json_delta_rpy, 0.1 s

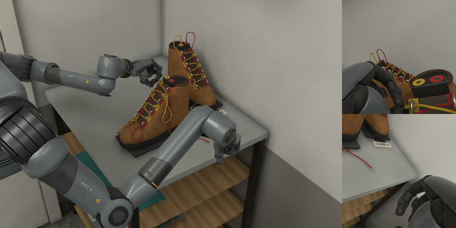R 621 -306 105, 0 0 -100, 91 42 0, 6, tips 17 30 107, 25 62 109, 6 44 75, -13 40 67. L 645 76 195, 47 -18 -86, -84 -38 -38, 0, tips 17 -40 106, 25 -53 108, 6 -45 63, -14 -43 56. Base. Camera -100 -944 951, 51 64 -58, 78 -62 0

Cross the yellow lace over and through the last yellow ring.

{"left": {"position": {"x": -0.9, "y": 0.0, "z": 1.0}, "rotation": {"roll": 0.6, "pitch": 2.1, "yaw": 3.4}}}
